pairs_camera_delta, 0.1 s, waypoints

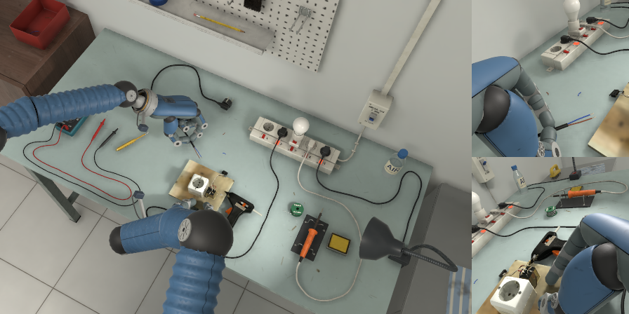R -123 159 1477, 14 -31 94, 95 29 -5, 8, tips 26 51 198, 29 100 200, 11 70 120, -18 65 107. L -162 -61 1588, 15 65 75, -86 46 -22, 0, tips 30 -61 176, 34 -84 179, 11 -69 110, -19 -65 98. Camera 2181, 3 -46 -89

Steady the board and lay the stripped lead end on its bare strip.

R: position x=+1 y=+3 z=+3 rotation rx=-0.5 ry=-0.2 rz=+0.0 grip=+1 thumb thumb_x=+0 thumb_y=+1 thumb_z=+0 index index_x=-2 index_y=+5 index_z=+1 middle middle_x=+0 middle_y=+0 middle_z=-1 ring ring_x=+0 ring_y=+0 ring_z=+0 | L: position x=-10 y=+17 z=-11 rotation rx=-1.2 ry=+5.0 rz=+9.2 thumb thumb_x=+1 thumb_y=-8 thumb_z=-4 index index_x=+1 index_y=+7 index_z=-4 middle middle_x=+0 middle_y=+0 middle_z=-5 ring ring_x=+0 ring_y=-1 ring_z=-4
